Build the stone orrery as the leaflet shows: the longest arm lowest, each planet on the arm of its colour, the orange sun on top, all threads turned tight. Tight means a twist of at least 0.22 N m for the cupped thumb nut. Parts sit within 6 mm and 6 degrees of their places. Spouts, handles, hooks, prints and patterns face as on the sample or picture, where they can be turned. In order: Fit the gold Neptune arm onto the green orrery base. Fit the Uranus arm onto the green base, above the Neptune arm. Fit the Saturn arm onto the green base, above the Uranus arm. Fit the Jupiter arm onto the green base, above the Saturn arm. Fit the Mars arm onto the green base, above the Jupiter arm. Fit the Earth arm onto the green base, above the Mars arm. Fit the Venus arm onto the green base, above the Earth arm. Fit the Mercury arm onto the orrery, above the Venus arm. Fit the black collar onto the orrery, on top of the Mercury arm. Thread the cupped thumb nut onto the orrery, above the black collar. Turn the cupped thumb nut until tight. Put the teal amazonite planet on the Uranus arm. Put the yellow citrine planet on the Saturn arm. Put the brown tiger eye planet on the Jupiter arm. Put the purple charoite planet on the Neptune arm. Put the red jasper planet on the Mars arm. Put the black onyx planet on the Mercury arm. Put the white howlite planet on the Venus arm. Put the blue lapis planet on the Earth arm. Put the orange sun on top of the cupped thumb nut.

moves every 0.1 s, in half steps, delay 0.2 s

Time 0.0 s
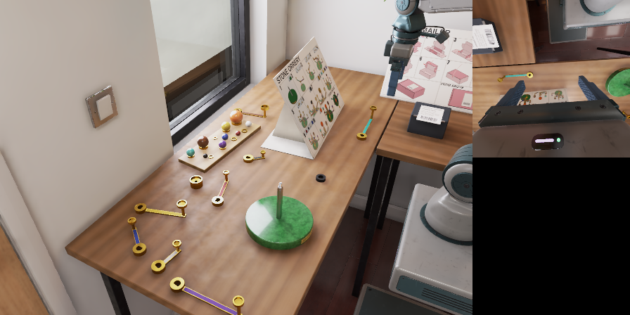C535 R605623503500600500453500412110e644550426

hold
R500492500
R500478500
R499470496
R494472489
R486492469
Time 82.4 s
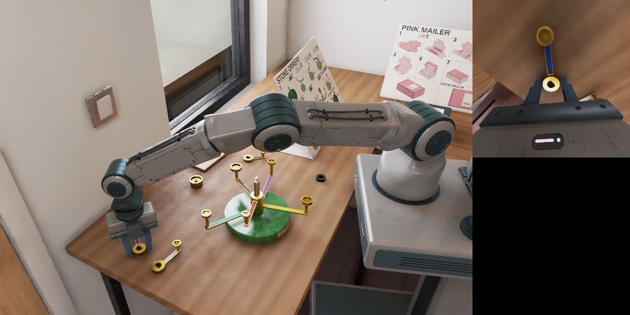C535 R429690415500600500593500538033e511599418

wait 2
R501488502
R501472502
R505448503500506500500
R514428505500514500500e518450491
R532412512500526500500e533424483
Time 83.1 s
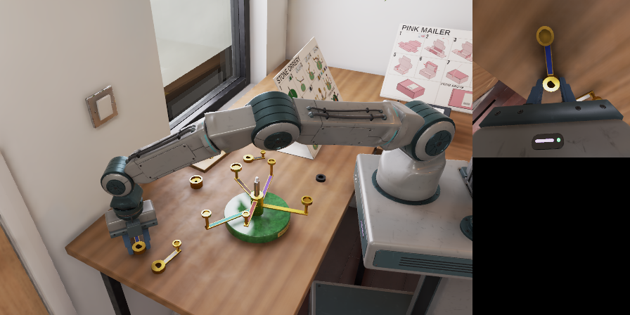C535 R429686415500600500593500537033e512595418

R550404518500540500500
R567408528500552500500
R581422534501560498500
R590438536501566498500
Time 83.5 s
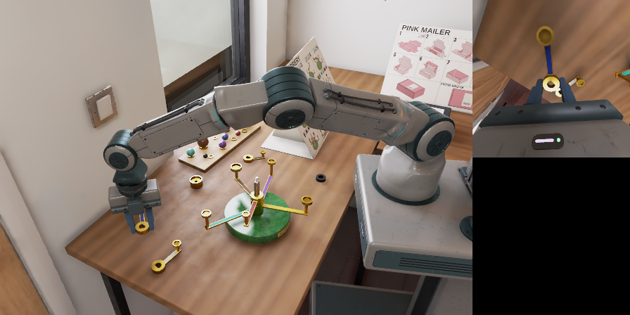C535 R437667418499600500599501515033e522576414

R595450537499568498500
R597460541499568498500e571430488
R600466542501568498500e571438486
R604474541501568498500e572442491
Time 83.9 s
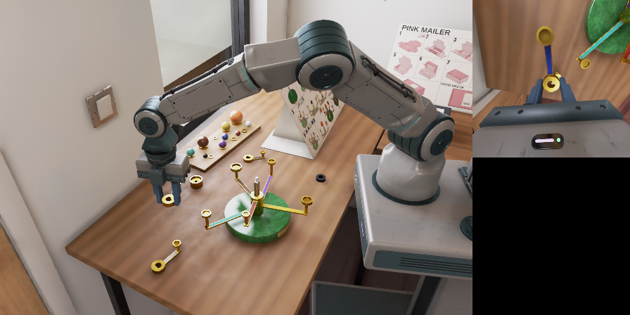C535 R456654426499600500594500467033e537558412

R606480542502566499500e572444500
R607486544500560500500e572450506
R604490543499550498500
R593498538501538498500
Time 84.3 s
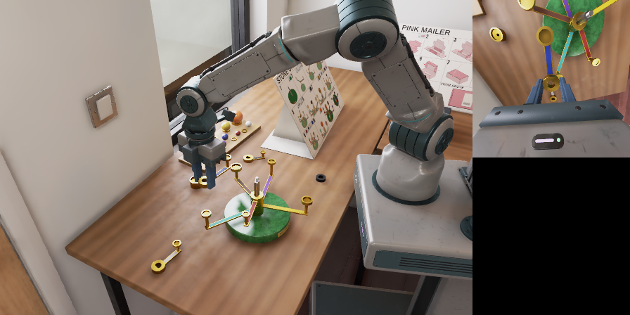C535 R478649435499600500567501426033e553545412

R577502532501526498500
R553508521501514498500
R532510512
R514506507
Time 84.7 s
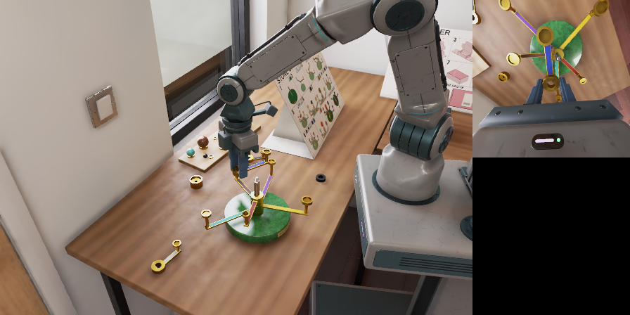C535 R496648442500600500547500411033e564539416

R505502503500500500500
hold
hold
R509500496
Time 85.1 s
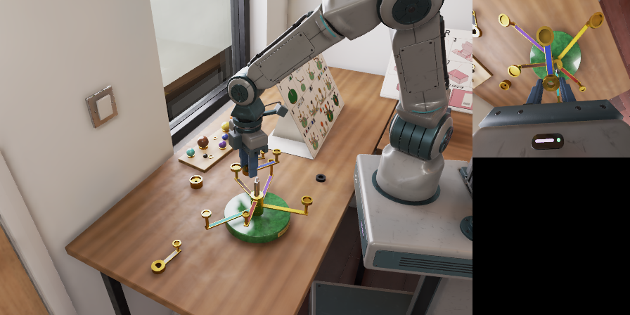C535 R499650443500600500546500411033e564538417

R521504492
R525512491e511496495
R521522492
R511526495
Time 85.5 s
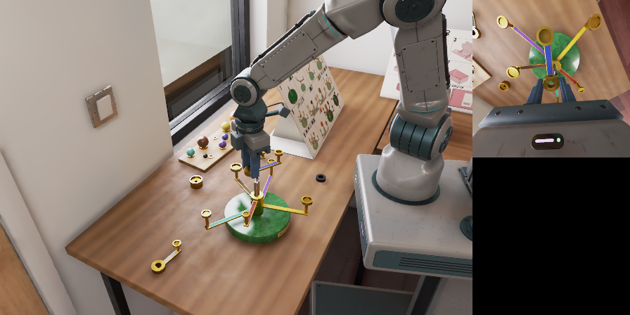C535 R502650442500600500546500411033e566537416

R504524499
R500522500
R500522500
R500528500
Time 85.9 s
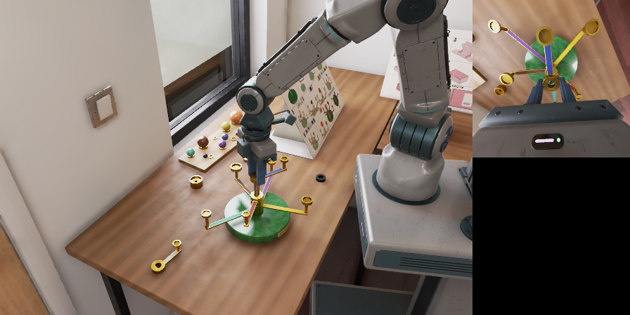C535 R504656442500600500546500411033e564539415

R501536502
R498540501
R498536501
R498524501
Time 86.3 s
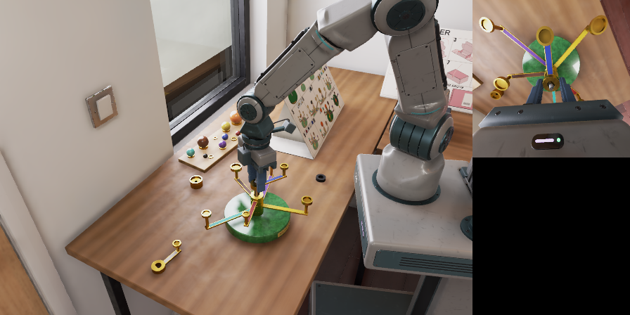C535 R504662442500600500546500411033e559541414

R500514500
hold
R500502500
hold
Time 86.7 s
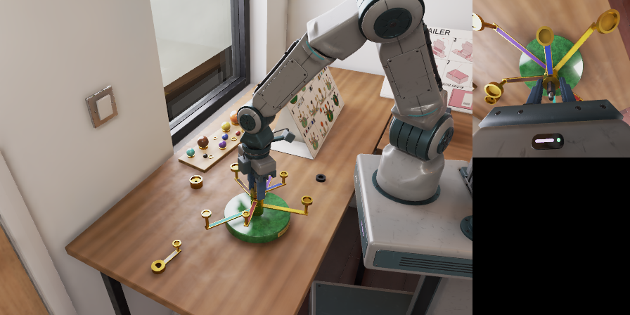C535 R504667441500600500546500411033e556543414

hold
R498500501500500500512
hold
hold
hold
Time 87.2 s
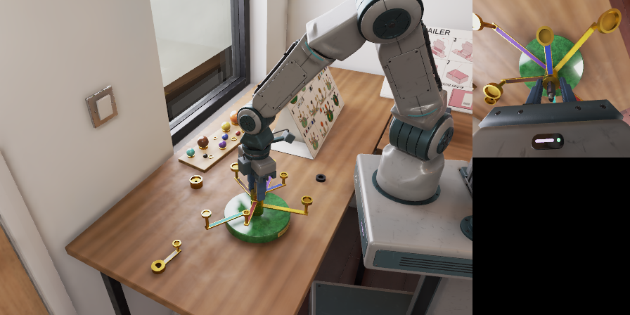C535 R504667442500600500546500411045e556543414

R502494501
R502484501e514496496
R495474497
R485472490
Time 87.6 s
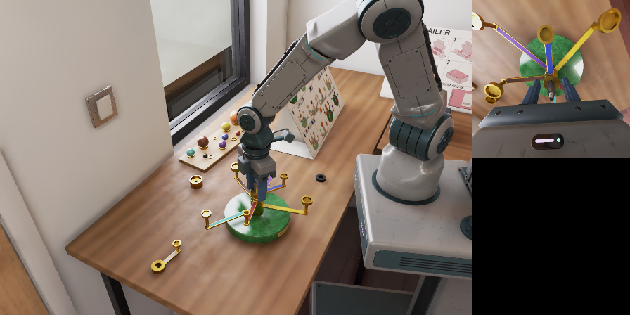C535 R504666442500600500546500411045e557542414

R462478481500502500500
R438486469
R416494454500502500505
R403500445500504500500e452548459
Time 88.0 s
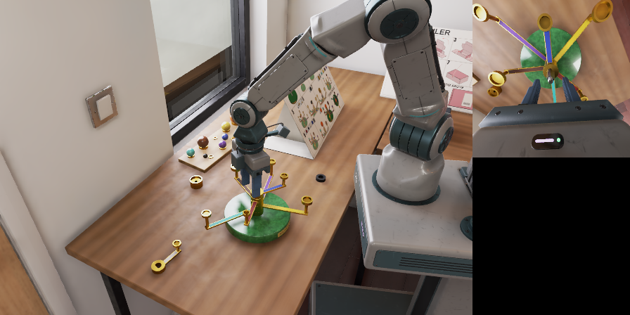C535 R497661438500600500545500411045e557544411

R397504440500506500500e448556458
R395506439500506500500e445560465
R397508438499506502500e445562471
R400512435499506502500e446566475
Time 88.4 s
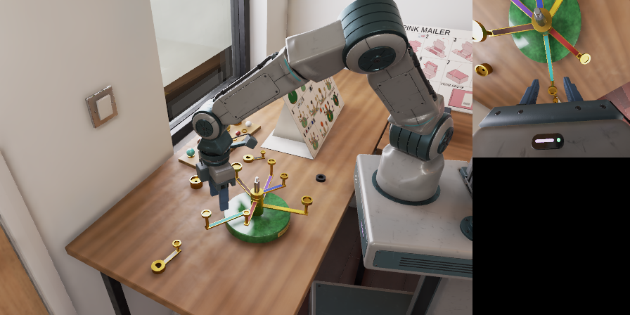C535 R475662425501600501542501409050e546555403

R404516432499506502500e445572479
R405522430500506500500e444580484
R414530434e447580489
R431538444499502502500e455574493
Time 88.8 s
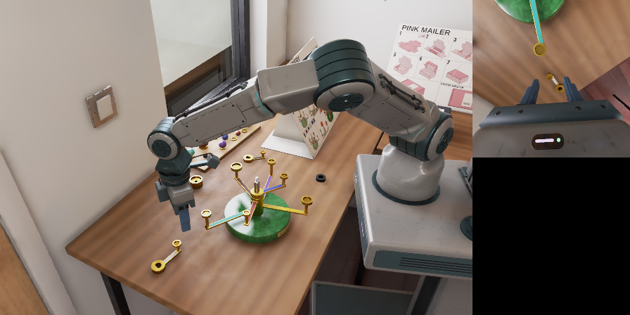C535 R454665410501600501538500407050e534571398

R454538460
R476532479
R490520492
R498508499
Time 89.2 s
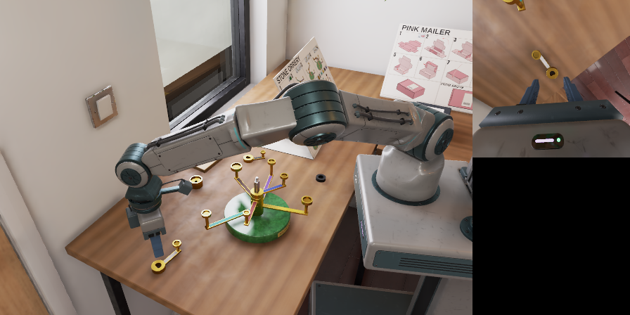C535 R444673401500600501537500407050e526584397

hold
hold
R500510500
R500522500
